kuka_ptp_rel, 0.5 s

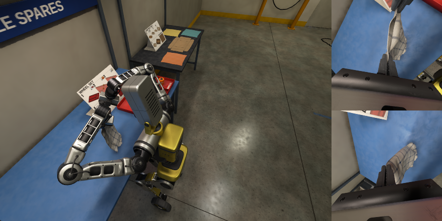R joints 133 28 -91 105 -68 77 141, 395 -8 276, 39 29 -87, -77 -42 -48, 2. L joints 126 40 -74 121 -70 98 21, 336 101 267, 43 -11 -90, -83 -45 -34, 3. Torso joints 313. Base. Camera -219 475 1005, 25 -63 -74, -93 -37 0

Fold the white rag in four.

R: PTP_REL {A1 -5.06, A2 -3.68, A3 -2.97, A4 -3.77, A5 -4.31, A6 -4.13, A7 -1.38}
R: GRIP(0.0)
L: PTP_REL {A1 -5.39, A2 2.32, A3 -3.48, A4 -1.33, A5 -4.82, A6 -1.16, A7 -4.63}
L: GRIP(0.0)
